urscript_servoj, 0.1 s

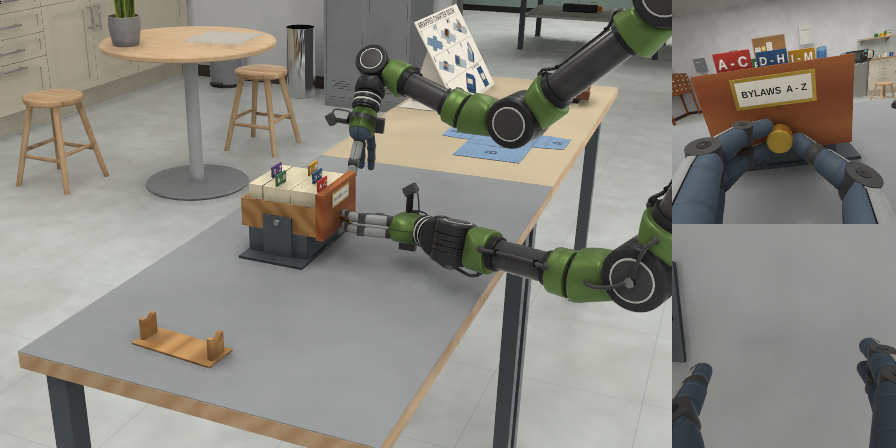R joints 31 39 68 42 -112 82, 632 -465 72, 8 -2 -100, -18 -98 0, 126, tips 0 -79 143, 12 78 145, -12 77 145. L joints -38 13 75 74 -22 4, 630 -203 72, 94 -34 0, -33 -92 -23, 15, tips 0 15 144, 12 -19 147, -12 -16 145. Torso joints 558. Base. Camera 538 1353 691, 7 -92 -37, -100 -8 0
servoj([0.5369, 0.6810, 1.1859, 0.7386, -1.9626, 1.4394]) # right
rq_move(0) # right
set_thumb([0.000, -0.079, 0.143]) # right
set_index([0.012, 0.078, 0.145]) # right
set_middle([-0.012, 0.077, 0.145]) # right
servoj([-0.6643, 0.2182, 1.3093, 1.2851, -0.3772, 0.0746]) # left
rq_move(225) # left
set_thumb([0.000, 0.015, 0.144]) # left
set_index([0.012, -0.019, 0.147]) # left
set_middle([-0.012, -0.016, 0.145]) # left
set_torso([0.558])
set_base([0.000, 0.000, 0.0000])

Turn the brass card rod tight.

servoj([0.5375, 0.6805, 1.1873, 0.7391, -1.9632, 1.4395]) # right
set_index([0.012, 0.079, 0.144]) # right
set_middle([-0.012, 0.078, 0.144]) # right
servoj([-0.6817, 0.2165, 1.3746, 0.6234, -0.4592, 0.4483]) # left
rq_move(255) # left
set_thumb([0.000, 0.008, 0.142]) # left
set_index([0.012, -0.009, 0.144]) # left
set_middle([-0.012, -0.013, 0.145]) # left
set_base([0.000, 0.000, -0.0004])
